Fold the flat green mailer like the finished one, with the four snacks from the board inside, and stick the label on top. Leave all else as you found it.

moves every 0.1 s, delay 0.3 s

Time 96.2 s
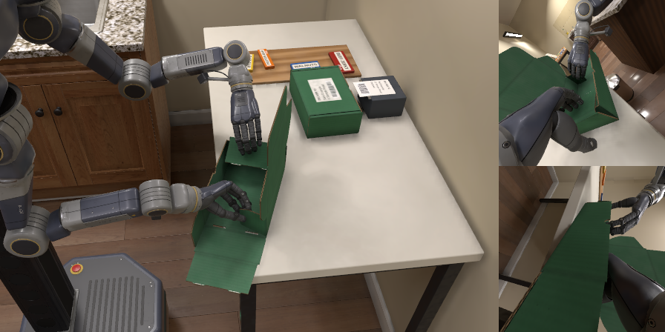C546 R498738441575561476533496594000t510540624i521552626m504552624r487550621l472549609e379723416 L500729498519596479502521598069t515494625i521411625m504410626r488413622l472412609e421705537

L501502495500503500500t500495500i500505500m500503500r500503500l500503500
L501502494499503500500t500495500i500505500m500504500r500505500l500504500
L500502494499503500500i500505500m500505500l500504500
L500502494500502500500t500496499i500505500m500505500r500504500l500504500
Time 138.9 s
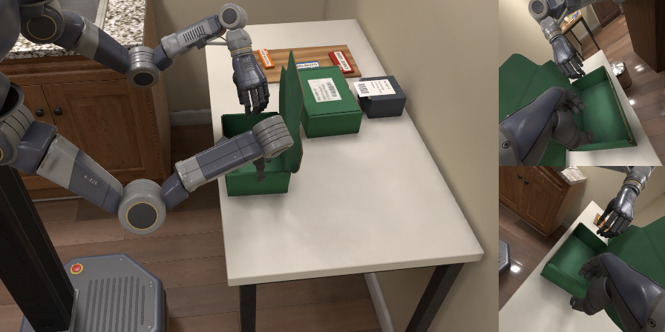C546 R509720462501600500491500600045t515517625i521577625m504577625r487577622l472580609e448693409 L500713519503600496470504595045t515483625i521423625m504423625r488422621l472421609e427698545

L497504504
L499500500
hold
hold
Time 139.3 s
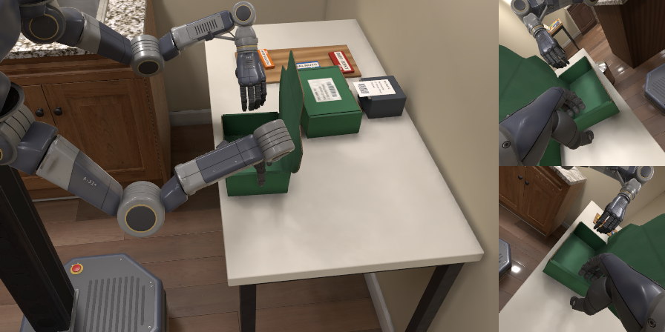C546 R509720460500600500491500600045t515517625i521577625m504577625r487577622l472580609e448693408 L499720532500600499484501599045t515483625i521423625m504423625r488422621l472421609e428694550

hold
R498499499 L498499499
R497499498 L497498497
hold
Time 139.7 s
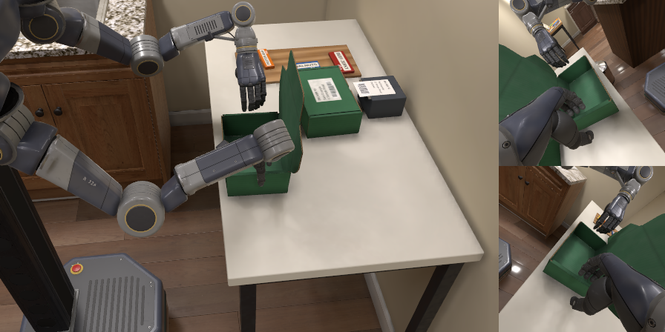C546 R509720460500600500491500600045t515517625i521577625m504577625r487577622l472580609e448693408 L499720532500600500484500599045t515483625i521423625m504423625r488422621l472421609e428694550

hold
hold
R497502500 L499503500500501500500
R494505501500501500500 L498506501500502500500
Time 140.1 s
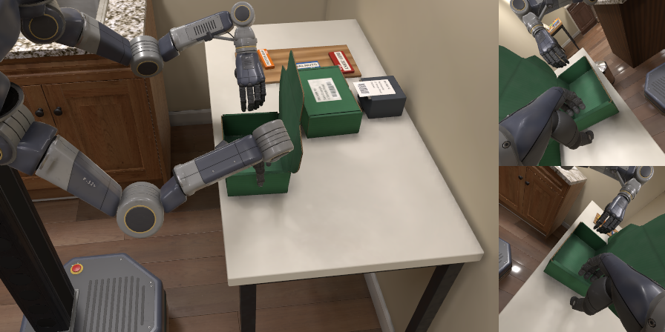C546 R509719460500600500491500600045t515517625i521577625m504577625r487577622l472580609e447694408 L499720532500600500484500599045t515483625i521423625m504423625r488422621l472421609e427694550

R492509501500503500500 L498510502500503500500
R491511501500503500500 L498512503500503500500
R493513500500502500500e493507496 L498513502
R496515499 L498514502
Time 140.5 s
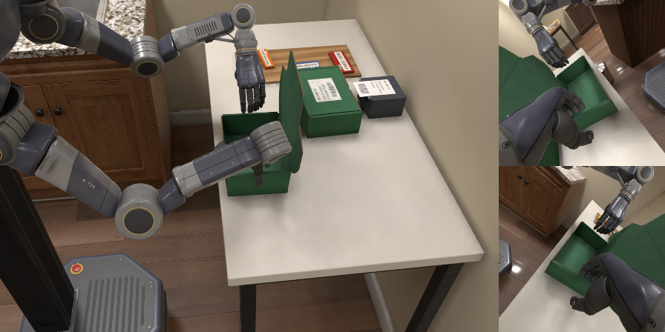C546 R507721460500600500492500600045t515517625i521577625m504577625r487577622l472580609e446695408 L499722532500600500486500599045t515483625i521423625m504423625r488422621l472421609e427694550

R498518497 L498519504
R499524496 L499523505m501500502
R499527496m500500502 L499525505m501500504
R500528495 L499526506i500502500m501502504
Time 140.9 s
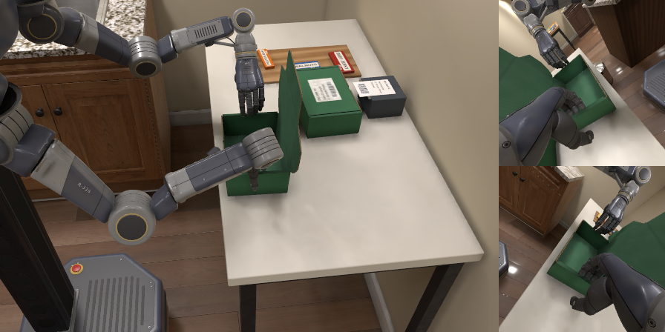C546 R505724460502600502495498600045t515517625i521577625m504577624r487577622l472580609e443698407 L498725532502600498488502599046t515483625i521423625m504423623r488422621l472421609e427695550

R500528495m500500504 L499526506
R500528496i501499501m501499504 Lm501502506
Rm501499505 Li500503501
Lm501502507
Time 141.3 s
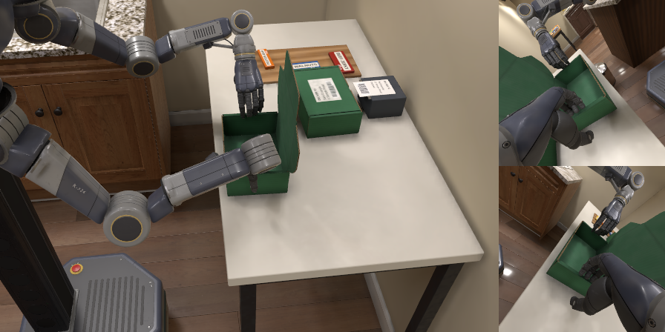C546 R505725460503600506495494600046t515517625i520578625m504578623r487577622l472580609e443699407 L499726532504600496488505599046t515483625i521422625m504423621r488422621l472421609e427695550

R500524497i501498501 L499521506i499504500m500502508
R499505499m501498506 L499502504
R499490500i501498501 L499489503m500501508
R499510500 L499511504504500503500m501500505
R498534497i500501500m500499500 L498536505i501499500m500500502
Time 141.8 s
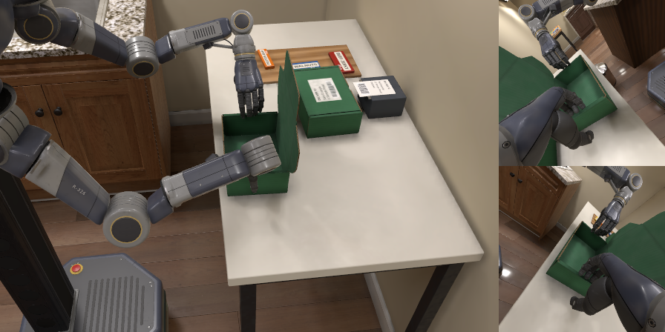C546 R505725460503600506495494600046t515517625i521578625m504578623r487577622l472580609e442699407 L499726532504600495488505599046t515483625i521422626m504424622r488422621l472421609e427695550

R496537494m499501500 L495540505i501498500m499499502
R498535494i499501499m500501502 Lm500499503
R506502503499500502500 L506502501500500502500t500499500i501500500m501501504r500502500l500501500
Ri500498500m501499505 L506501501
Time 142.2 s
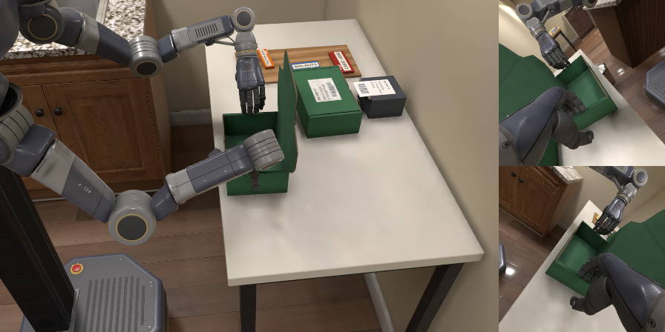C546 R506724461503600505495496600044t515517625i522576626m504575625r487577622l472580609e443699407 L499725533504600496489505599044t515483625i520425625m505424626r488422621l472421609e427695550

Rm501500503 Lm501501502
Rm499502502 Lt500499500m500500501
L496503500503500501500m499500500
R497499498m500502501 L497497501t500505500i499494500m500493499r500494500l501495500
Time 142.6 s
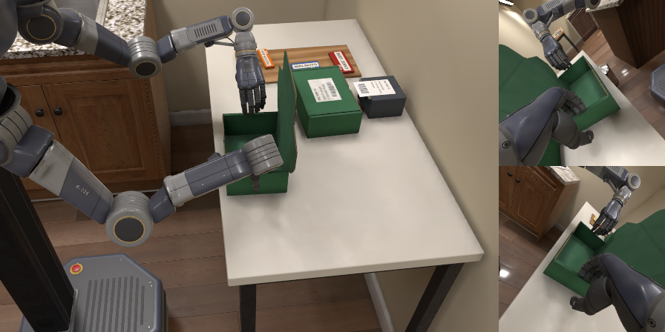C546 R507725461503600508495493600044t515517625i521577625m505575625r487577622l472580609e442700407 L501725533505600493488508599044t515483625i521424625m504424628r488424621l472422609e427695550

R495487496498501501500m500502500 L497485502502498501500t500508500i499491500m500491499r500491500l501494500
R486476489498507501500 L490473510502491501500m500492498
R470473475497516501500m500500499 L477468524503480502500i500496500m500498498l500496500
R458478463497522501500m500499499 L467470535504471502500m500501498
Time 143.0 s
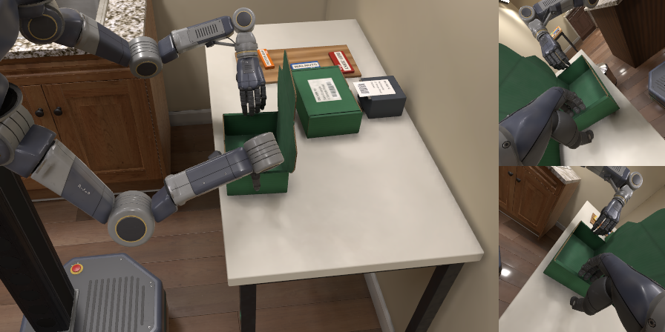C546 R507724461503600506495494600045t515517625i521576625m504577627r487577622l472580609e443699407 L500724533505600495489505599046t515483625i521423625m504421628r488423621l472421609e427695550

R455484455499524501500 L467474541504467499500
R458490450502524499500 L472479543504466495500
R461495447504523497500 L478483543505466491500
R463498445506521496500 L482486542505467489500
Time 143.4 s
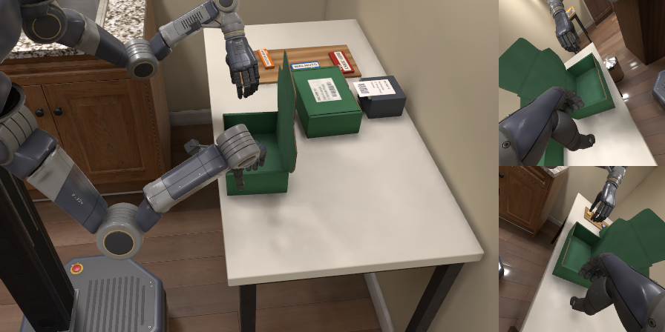C546 R496714450503600501516498599045t515517625i521576625m504577626r487577622l472580609e434706402 L492712543503600500462501592060t515490625i521416625m504415626r488415621l473414609e420699553

R463498443507520495500 L483487541505467487500
R463498443507520495500 L483487541505467487500
R463499443506521494500 L482487542506467487500
R463499443506521494500 L483487542506467487500
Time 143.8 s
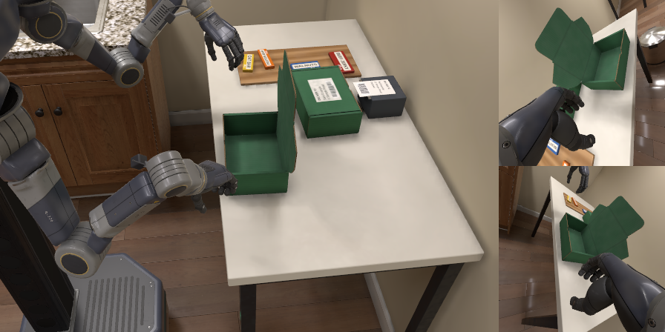C546 R479711428509599506549490586045t515517625i521576625m504577626r487577622l472580609e413718400 L482704563513599511421504561060t515490625i521415625m504416625r488415621l473413609e408708554

R463499444507520495500 L484487541505468487500
R466499448506518495500 L486488538505470488500
R473499459505515496500 L489491529505476491500
R482500472503510497500 L492494519503485494500
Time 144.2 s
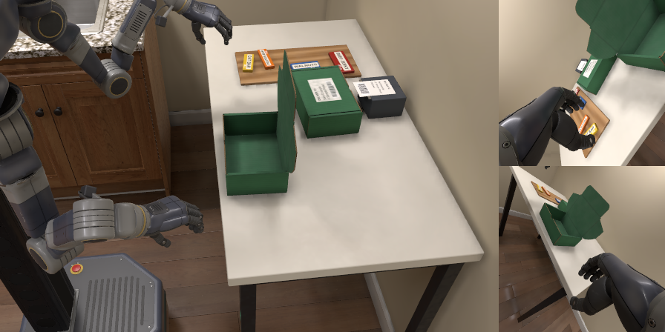C546 R463709403521597512572476565045t515517625i521576625m504577626r487577622l472580609e396723407 L475698582523593528403519515060t515490625i521415625m504416625r488415621l473413609e399714549

R492501486 L497498509502493497500
R498500496500501500500 L499500502
hold
R499500500
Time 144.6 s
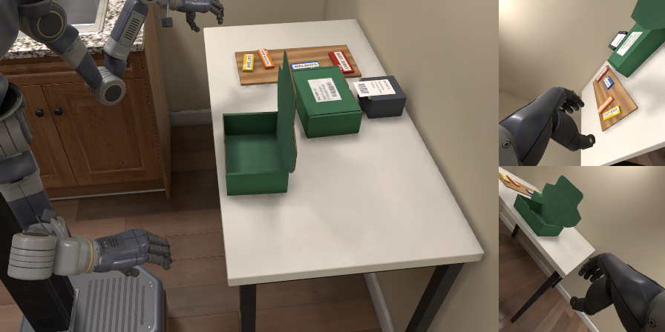C546 R452709385530594514583467545045t515517625i521576625m504577626r487577622l472580609e392723410 L470693596523588541407533482060t515490625i521415625m504416625r488415621l473413609e396717545

hold
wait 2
R500501499
hold
hold
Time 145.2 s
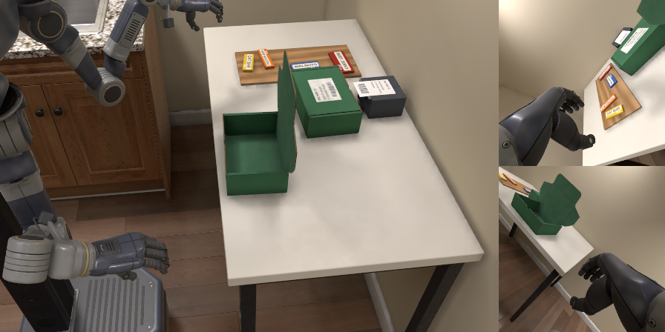C546 R452709384530594514584467544045t515517625i521576625m504577626r487577622l472580609e393723409 L470693596523587543408534481060t515490625i521415625m504416625r488415621l473413609e395717545

hold
B502501500
B507505500
B515512500
B523519500
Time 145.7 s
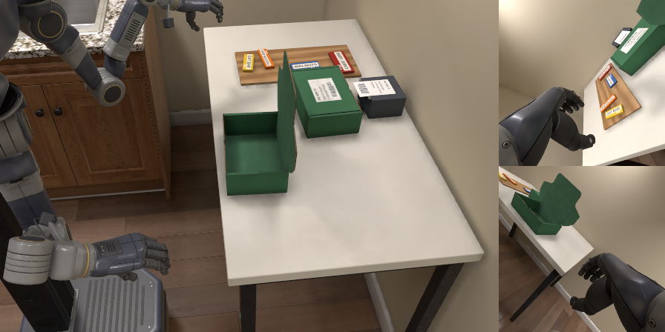C546 R452709384530594514584467544045t515517625i521576625m504577626r487577622l472580609e393723409 L470693596523587543408534481060t515490625i521415625m504416625r488415621l473413609e395717545

B531526500
B538531500
B544535500
B547538499
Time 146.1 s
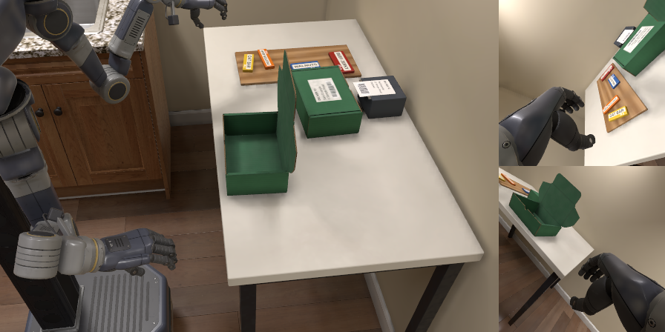C546 R456709389531594514583466544045t515517625i521576625m504577626r487577622l472580609e398723415 L474692601523587543408534481060t515490625i521415625m504416625r488415621l473413609e401717550

B549540499
B550540499
B550540500
B548539500
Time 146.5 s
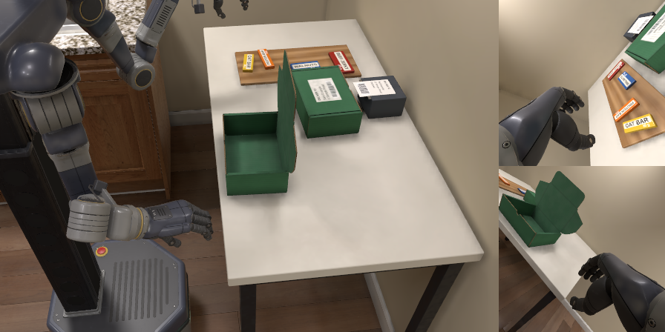C546 R474709407530594514584467544045t515517625i521576625m504577626r487577622l472580609e415723432 L492693619523587543408534481060t515490625i521415625m504416625r488415621l473413609e417717567

B544536500
B539531500
B532526500
B525520499
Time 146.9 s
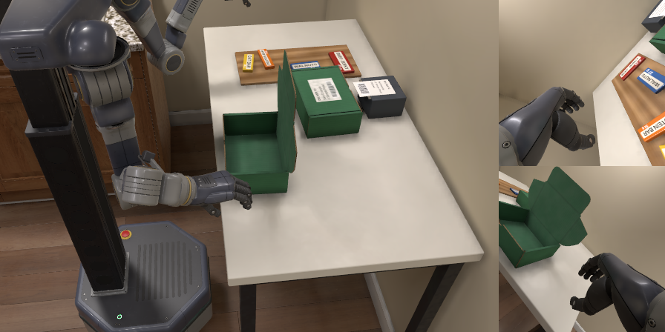C546 R494709428530594514584467544045t515517625i521576625m504577626r487577622l472580609e434723453 L512693640523587543408534481060t515490625i521415625m504416625r488415621l473413609e437717588

B517514499
B509507500
hold
hold
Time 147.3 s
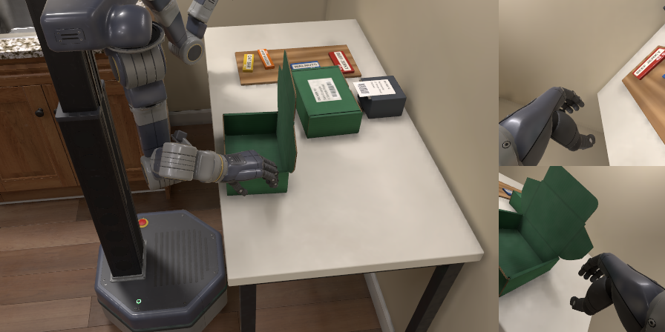C546 R507709442530594513584467544045t515517625i521576625m504577626r487577622l472580609e447723466 L525694654523588542408534481060t515490625i521415625m504416625r488415621l473413609e450717601

hold
hold
hold
L504505494500507502500t500506500i500495500m500494500r500494500l500496499
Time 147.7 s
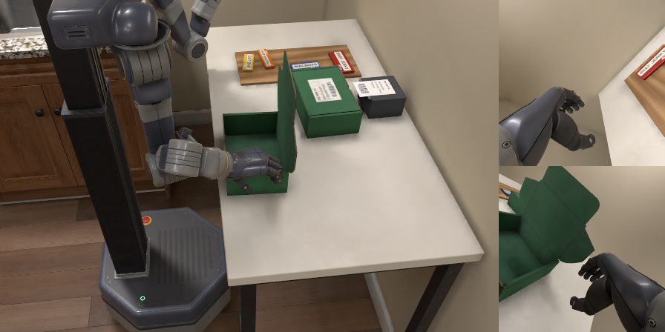C546 R508709443530594513584467544045t515517625i521576625m504577626r487577622l472580609e449723468 L527693655523587543408534481060t515490625i521415625m504416625r488415621l473413609e452717603

L506509485499516505500t500507500i500494500m500493500r500493500l500494499
L509513476499525508500
L513517470499532510500
L516520468498534511500
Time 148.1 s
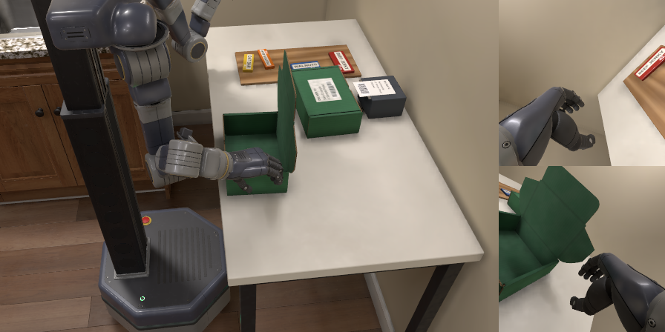C546 R509709443530594514584467544045t515517625i521576625m504577626r487577622l472580609e449723468 L528694654524588542407533485062t515491625i521414625m504415625r488414621l473413609e453717604

L517520468498534511500
L517519467498535511500
L516519467498535511500
L516519467498535510500
